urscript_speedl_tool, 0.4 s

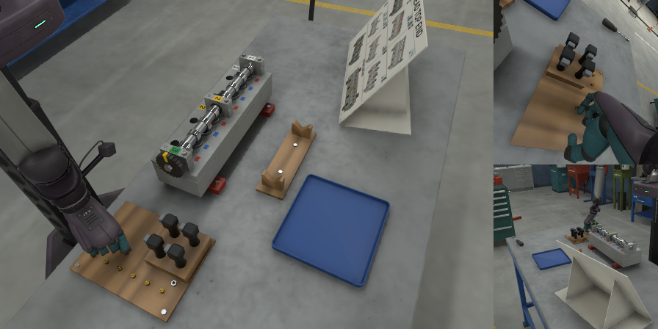R -325 675 378, -21 96 20, 70 29 -66, 24, tips 16 19 107, 17 74 108, 6 43 74, -10 40 66, -22 39 59. Base. Camera 1568, -4 76 65, 100 5 0

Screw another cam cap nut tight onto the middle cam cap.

speedl(in_tool([-0.004, 0.036, -0.010, -0.38, -0.06, -0.39]), a=5)
rq_move(229)
set_thumb([0.001, 0.014, -0.001])
set_index([0.001, -0.013, 0.000])
set_middle([0.000, 0.000, 0.000])
set_ring([0.000, 0.000, 0.000])
set_little([0.000, 0.000, 0.000])
set_base([0.000, 0.000, 0.000])
